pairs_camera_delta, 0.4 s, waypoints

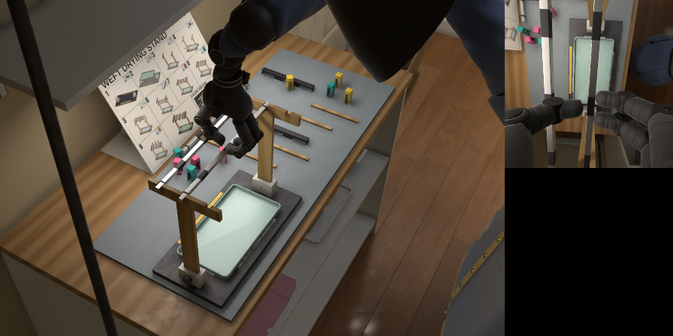R -56 -50 1446, -3 69 73, 86 39 -33, 14, tips 0 -19 158, 15 18 160, -15 18 160. Base. Camera 1318, 0 -70 -71

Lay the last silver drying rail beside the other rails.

position x=+18 y=-77 z=+12 rotation rx=+4.5 ry=-6.5 rz=+5.5 grip=+1 thumb thumb_x=+0 thumb_y=+0 thumb_z=+0 index index_x=+0 index_y=+0 index_z=+0 middle middle_x=+0 middle_y=+0 middle_z=+0 | base forward=+0 left=+0 turn_left=+0.0
